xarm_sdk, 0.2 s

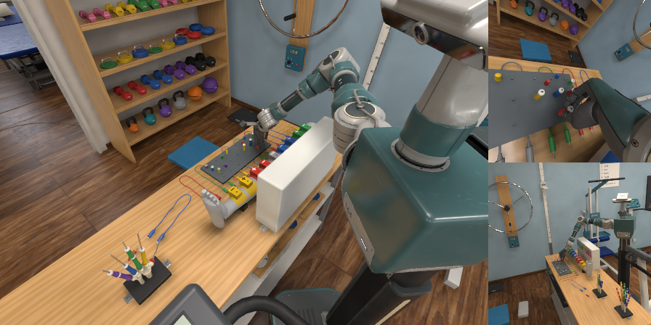R 216 -682 824, 0 0 -100, 9 -100 0, 6, tips 16 38 123, 21 57 125, 4 59 126, -13 53 122, -27 55 109. Base. Camera 340 265 1577, -4 -73 -68, -100 6 -1
arm.set_servo_cartesian([215.6, -682.5, 824.4, -179.9, 0.1, 5.4])
arm.set_gripper_position(51)
arm.move_thumb(15.8, 37.5, 123.5)
arm.move_index(21.1, 57.1, 125.4)
arm.move_middle(3.5, 59.4, 125.6)
arm.move_ring(-12.8, 52.7, 122.1)
arm.move_little(-27.2, 54.6, 109.4)
base.move(0.0, 0.0, 0.0)

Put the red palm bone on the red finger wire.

arm.set_servo_cartesian([221.7, -672.9, 853.3, -179.8, -0.8, 6.0])
arm.set_gripper_position(0)
arm.move_thumb(16.4, 46.0, 120.5)
arm.move_index(20.9, 52.9, 123.8)
arm.move_middle(4.0, 55.1, 124.1)
arm.move_ring(-12.8, 52.8, 122.1)
arm.move_little(-27.5, 54.3, 109.3)
base.move(-0.2, -0.1, 0.0)
